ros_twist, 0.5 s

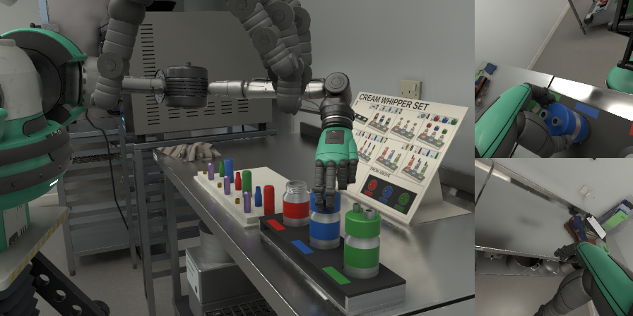R 339 -403 398, -1 0 -100, 98 -19 -1, 96, tips 15 -12 123, 21 106 124, 4 106 125, -13 107 122, -28 104 102. L 558 116 130, 1 -1 -100, 31 95 0, 49, tips 22 -14 124, 24 -79 125, 5 -77 124, -10 -43 56, -22 -42 51. Base. Camera 351 -692 426, 5 97 -25, 100 -6 -3

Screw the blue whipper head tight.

right_twist: {linear: {x: 0.000, y: 0.000, z: 0.000}, angular: {x: 0.00, y: 0.00, z: 0.00}}
right_gripper: {position: 0.096}
right_thumb: {thumb_x: 0.000, thumb_y: 0.000, thumb_z: 0.000}
right_index: {index_x: 0.000, index_y: 0.000, index_z: 0.000}
right_middle: {middle_x: 0.000, middle_y: 0.000, middle_z: 0.000}
right_ring: {ring_x: 0.000, ring_y: 0.000, ring_z: 0.000}
right_little: {little_x: 0.000, little_y: 0.000, little_z: 0.000}
left_twist: {linear: {x: 0.000, y: 0.000, z: -0.006}, angular: {x: 0.00, y: 0.00, z: 0.00}}
left_gripper: {position: 0.054}
left_thumb: {thumb_x: -0.003, thumb_y: 0.090, thumb_z: 0.027}
left_index: {index_x: 0.005, index_y: -0.048, index_z: 0.010}
left_middle: {middle_x: -0.001, middle_y: -0.040, middle_z: 0.010}
left_ring: {ring_x: 0.000, ring_y: 0.000, ring_z: 0.000}
left_little: {little_x: 0.000, little_y: 0.000, little_z: 0.000}
cmd_vel: {linear: {x: 0.000, y: 0.000}, angular: {z: 0.000}}
